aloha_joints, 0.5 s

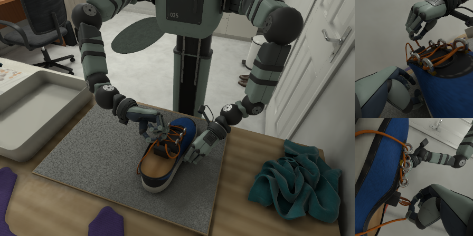R joints 85 13 51 61 -35 -23 -141, 624 86 145, 70 59 -40, -53 80 28, 0, tips 14 32 91, 16 44 92, 5 37 59, -8 34 53. L joints 99 22 5 92 -50 32 -41, 577 154 36, 33 -47 -81, -89 11 -43, 7, tips 15 -26 90, 15 -53 92, 6 -36 62, -8 -34 55. Torso joints 742. Base. Camera 939 224 582, -68 -19 -71, -30 95 3
[1.722, 0.389, 0.081, 1.603, -0.874, 0.563, -0.724, 0.08, 0.015, -0.026, 0.090, 0.015, -0.053, 0.092, 0.006, -0.036, 0.062, -0.008, -0.034, 0.055, 1.489, 0.231, 0.884, 1.061, -0.610, -0.399, -2.455, 0.00, 0.014, 0.032, 0.091, 0.016, 0.044, 0.092, 0.005, 0.037, 0.059, -0.008, 0.034, 0.053, 0.742, 0.000, 0.000, 0.000]

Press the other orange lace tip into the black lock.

[1.720, 0.387, 0.083, 1.595, -0.868, 0.559, -0.716, 0.09, 0.015, -0.026, 0.090, 0.015, -0.053, 0.092, 0.006, -0.036, 0.061, -0.008, -0.034, 0.055, 1.439, 0.213, 0.883, 1.006, -0.626, -0.420, -2.460, 0.00, 0.015, 0.039, 0.087, 0.017, 0.036, 0.087, 0.005, 0.036, 0.059, -0.008, 0.035, 0.052, 0.742, 0.000, 0.000, 0.000]
